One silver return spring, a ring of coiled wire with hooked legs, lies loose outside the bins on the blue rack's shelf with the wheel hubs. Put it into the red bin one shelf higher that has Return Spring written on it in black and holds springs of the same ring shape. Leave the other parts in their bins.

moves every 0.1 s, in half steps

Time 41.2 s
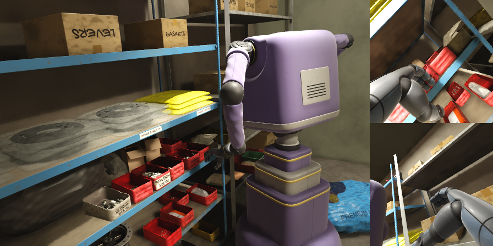C515 R649544698421505439450437560083t517489604i526592607m507592607e740508687 L524642575465591523562541433046t516491605i526429607m507429607e541545517

R500536498e494530510 L501538498e496534507
R501540498e494532510 L501540498e496536509
R501534498e494528510 L500534498e496532507
R501534498e494528510 L500536498e496532507
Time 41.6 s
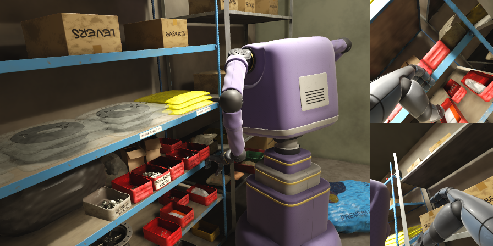C515 R649552698421505439450437560083t517489604i526592607m507592607e738514689 L524650574465591523562541433046t516491605i526429607m507429607e541553518

R500536498e492528510 L500536500e494534508
R500538498e493530512 L500538500e494536510
R501538498e493530512 L500538498500500500500e494536510
R501536498e493528512 L501538498e494536510
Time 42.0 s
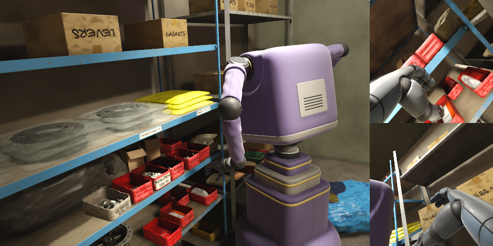C515 R649561699421505439450437560083t517489604i526592607m507592607e737521692 L524659574465591523562541433046t516491605i526429607m507429607e539561521

R500534498e491528513 L502538500e494536510
R500538498e491530513 L500540500e493538512
R501544498e491534514 L500544498e493542514
R501538498e491530513 L500538498e493536512
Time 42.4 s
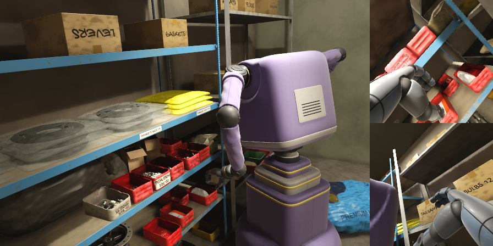C515 R649569699421505439450437560083t517489604i526592607m507592607e735528695 L524667574465591523562541433046t516491605i526429607m507429607e538570523

R501534496e491526513 L500536500e491536513
R501528498e489522513 L500532500e488532511
R501520498e490516511 L500524500e488526509
R501510496e493510506 L500512500e491516506
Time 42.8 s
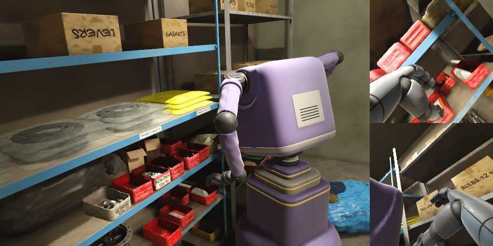C515 R650576698421505439450437560083t517489604i526592607m507592607e732532697 L524675575465591523562541433046t516491605i526429607m507429607e536576526

L500504498e495506503
hold
hold
hold
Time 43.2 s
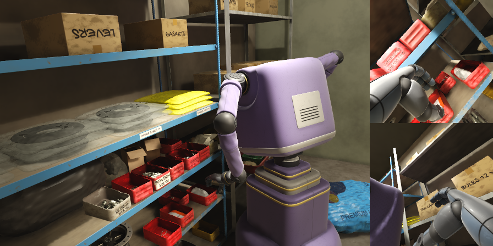C515 R650576698421505439450437560083t517489604i526592607m507592607e732532697 L524675574465591523562541433046t516491605i526429607m507429607e535577526

hold
L487510513500498502500
L472524527503496503500
L457534541503494503500
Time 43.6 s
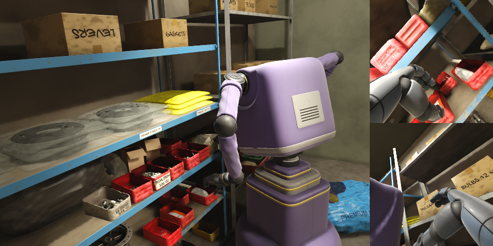C515 R650577698421505439450437560083t517489604i526592607m507592607e732532697 L520679579463590523563542435046t516491605i526429607m507429607e535580527

L446538550503494503500
L437540556503494503500
L433542562501492504500
L431542564501492504500
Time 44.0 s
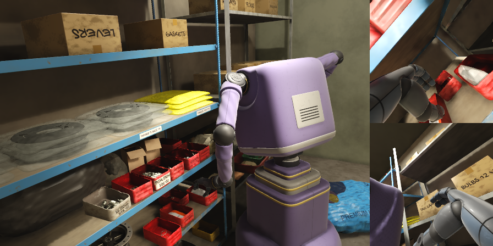C515 R650577698421505439450437560083t517489604i526592607m507592607e732532697 L505688592459588522565545439046t516491605i526429607m507429607e535592534

L429542563500494502500
L430544560500494500500
L432546560500494500500
L442548551500496498500
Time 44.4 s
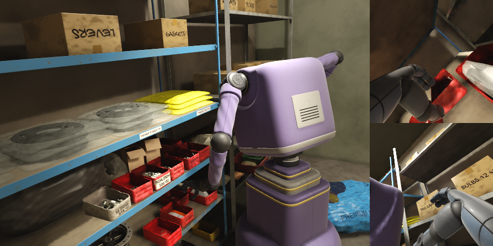C515 R650577698421505439450437560083t517489604i526592607m507592607e732532697 L490699605458588521567546441046t516491605i526429607m507429607e532605547

L451550543498496499500
L468550528497498497500
L479544515497498497500
L491534506
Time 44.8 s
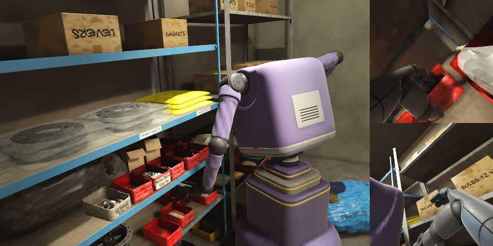C515 R650577698421505439450437560083t517489604i526592607m507592607e732532697 L484710611459589518569543442046t516491605i526429607m507429607e530613560

L500522500
L507510494500500498500
L514502488
L524498480
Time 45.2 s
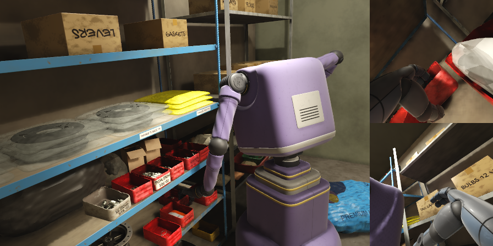C515 R650577698421505439450437560083t517489604i526592607m507592607e732532697 L486712609460590518569542441046t516491605i526429607m507429607e531615563

L533498474
L541500467
L549500464
L552500461498500499500
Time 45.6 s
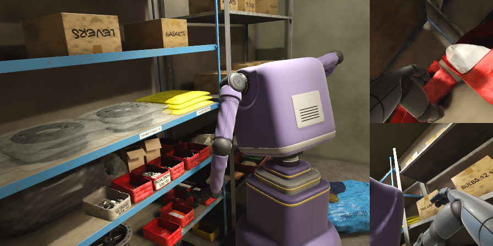C515 R650577698421505439450437560083t517489604i526592607m507592607e732532697 L495712602460590518569542441046t516491605i526429607m507429607e534614558

L552500461
L548500462
L543498465
L538498470
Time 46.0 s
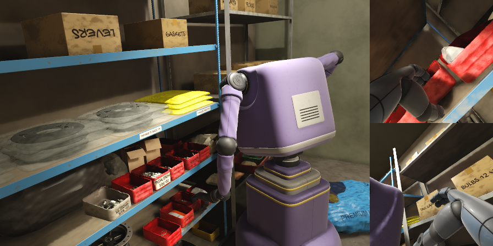C515 R650577698421505439450437560083t517489604i526592607m507592607e732532697 L506712594461590517569541441046t516491605i526429607m507429607e539612553

L531500476
L521500483
L516498488
L507488494
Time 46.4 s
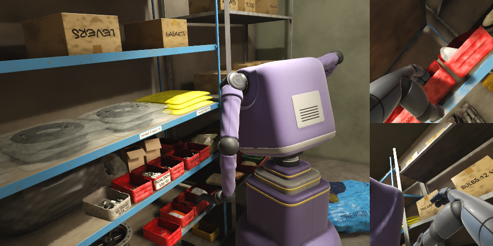C515 R650577698421505439450437560083t517489604i526592607m507592607e732532697 L510712591461590517569541441046t516491605i526429607m507429607e541611552

L501478498500500498500
L501464496
L505450495500500498500
L521444483497500497500e503452446
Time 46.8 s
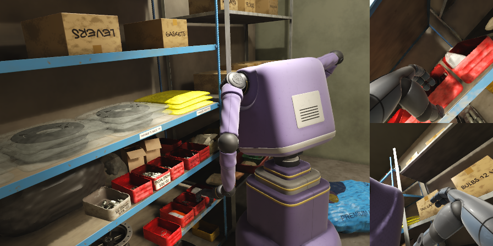C515 R650577698421505439450437560083t517489604i526592607m507592607e732532697 L511703590462591516570540441046t516491605i526429607m507429607e540605544

L534444469497500497500
L542450461497500497500
L543462459497500495500
L542472461497500495500
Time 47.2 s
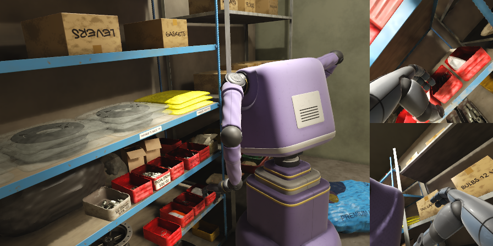C515 R650577698421505439450437560083t517489604i526592607m507592607e732532698 L520694581466593513572535440046t516491605i526429607m507429607e542594534

L535480467497500497500
L527486475
L519490483
L510494489
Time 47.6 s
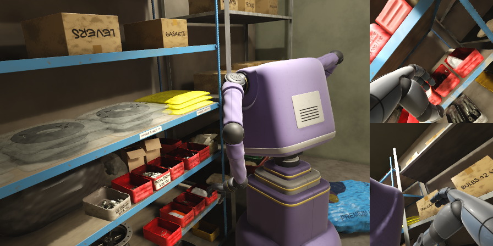C515 R650577698421505439450437560083t517489604i526592607m507592607e732532698 L525691577467594512572533440046t516491605i526429607m507429607e544590531

hold
hold
L500498500
L499500502i500501500
L488504509501500504500t501496500i500503499m500502499
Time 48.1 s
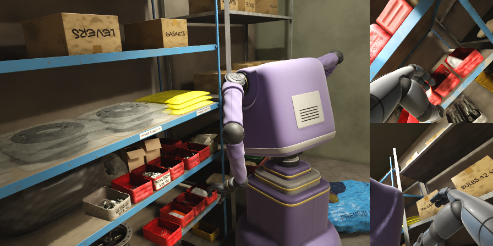C515 R650577698421505439450437560083t517489604i526592607m507592607e732532698 L525691577467594512572533440046t516491605i526429607m507429607e544590531

L474510521504500507500t500497500i500503500m500503500
L463516534507500511500t500496500i500503500m500502500
L456522539507500513500t500501500i500500501m500500501
L451530543510502514500t500499500i500501500m500501500
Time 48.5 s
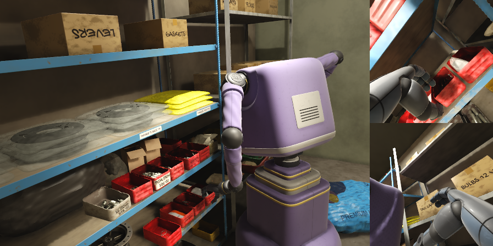C515 R650577698421505439450437560083t517489604i526592607m507592607e732532698 L516695585459590517569543441040t517488606i526432607m507432607e543597535

L451536543510502514500
L458544537507502511500
L466550529506502509500
L476550518504500507500
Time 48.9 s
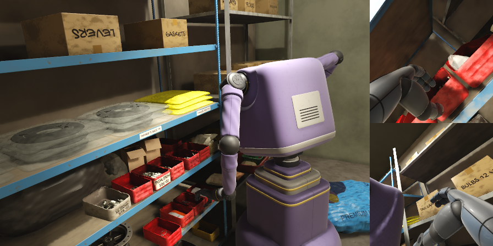C515 R650577698421505439450437560083t517489604i526592607m507592607e732532698 L508704592452585522564551443039t517487606i526433607m507433607e542609548

L486542512503500505500
L493530506503500503500
L496520501
L498510499
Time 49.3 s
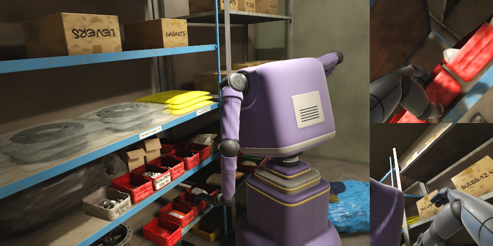C515 R650577698421505439450437560083t517489604i526592607m507592607e732532698 L506712594450583524563554444039t517487606i526433607m507433607e543616558

hold
hold
hold
Lt500495500i500505500m500505500
hold
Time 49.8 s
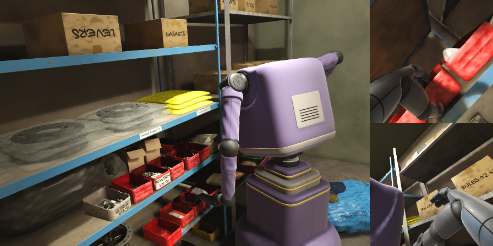C515 R650577698421505439450437560083t517489604i526592607m507592607e732532698 L506712594450583524563554444034t517485606i526435607m507435607e543617559

Li500505500m500505500
Lt500496500i500505500m500505500
Lt500496500i500505500m500505500
Lt500496500i500505500m500505500
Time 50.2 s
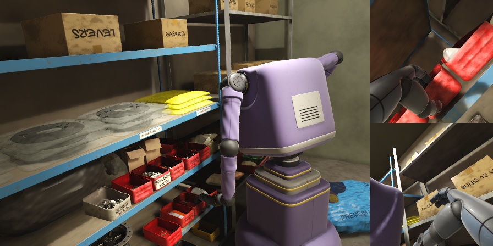C515 R650577698421505439450437560083t517489604i526592607m507592607e732532698 L506712594450583524563554444023t517480606i526441607m507441607e543617559

Lt500496500i500505500m500505500
Lt500496500i500505500m500505500
Lt500496500i500505500m500505500
Lt500496500i500505500m500505500
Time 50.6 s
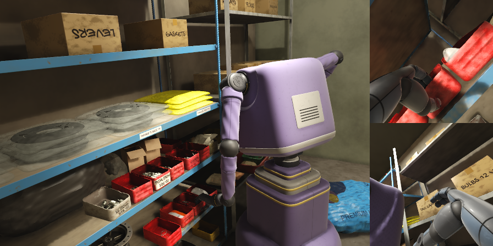C515 R650577698421505439450437560083t517489604i526592607m507592607e732532698 L506712594450583524563554444012t517476606i526448607m507448607e543616559

Lt500495500i500505500m500505500
Lt500495500i500505500m500505500
Lt500495500i500505500m500505500
Lt500495500i500505500m500505500
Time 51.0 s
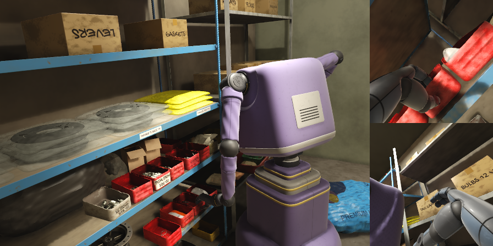C515 R650577698421505439450437560083t517489604i526592607m507592607e732532698 L506712594450583524563554444003t517472606i526453607m507453607e543616559

Lt500497499i500502499m500501499
Lt500494498i500503498m500501499
L500496500500500502500
L500484500503500503500t500493498i500505498m500504499
L500472500505500505500
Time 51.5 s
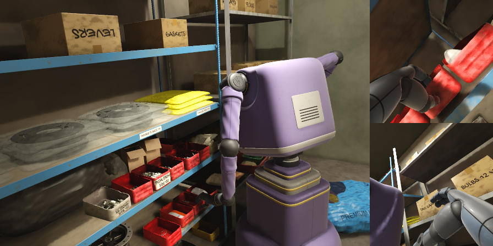C515 R650577698421505439450437560083t517489604i526592607m507592607e732532698 L506710594449582525562555444002t517471606i526453607m507453607e543616558

L498464500506500509500
L499460502509500512500
L498460500512502516500
L498462500512502518500
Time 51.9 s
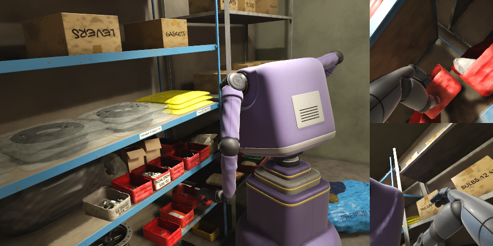C515 R650577698421505439450437560083t517489604i526592607m507592607e732532698 L505702594441575531556565448001t517471606i526454607m507454607e543613553

L498466500514500517500
L499470502514500517500
L497474503512500518500
L498476500512500516500
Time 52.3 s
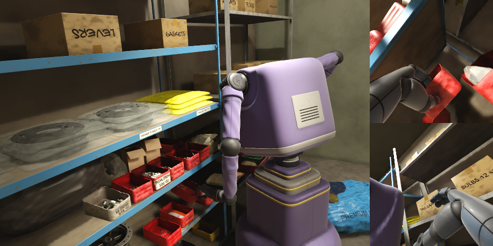C515 R650577698421505439450437560083t517489604i526592607m507592607e732532698 L504696595433564537547576455001t517471606i526454607m507454607e544614554

L498480500512500514500
L499486502509500510500
L499490502506500509500
L500494498
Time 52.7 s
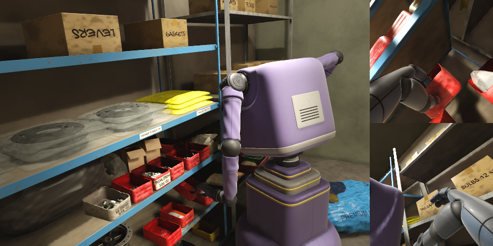C515 R650577698421505439450437560083t517489604i526592607m507592607e732532698 L504693596428556541541582459001t517471606i526454607m507454607e545615557

L500496498
hold
hold
L500504498497500497500
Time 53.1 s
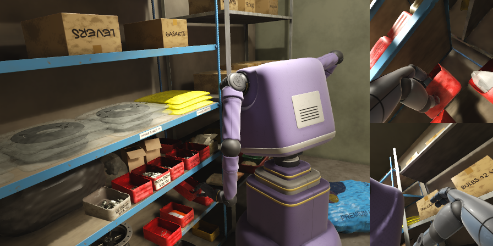C515 R650577698421505439450437560083t517489604i526592607m507592607e732532698 L504693595428557541541581459001t517471606i526454607m507454607e545615557

L501512498493500489500
L503518497490500484500
L505524497485500481500
L505532497482500478500
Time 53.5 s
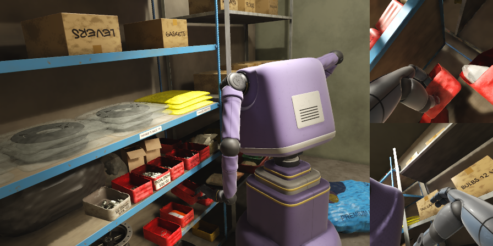C515 R650577698421505439450437560083t517489604i526592607m507592607e732532698 L505698595436569534551571452001t517471606i526454607m507454607e543614554

L505538495482500478500
L505542495485500479500
L503542497488500482500
L503534497493498487500
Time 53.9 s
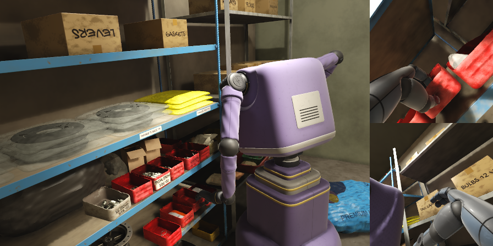C515 R650577698421505439450437560083t517489604i526592607m507592607e732532698 L506708594447581526561557445001t517471606i526454607m507454607e542614555

L503526497496498493500
L501518498497500497500
L500510500
L502504500
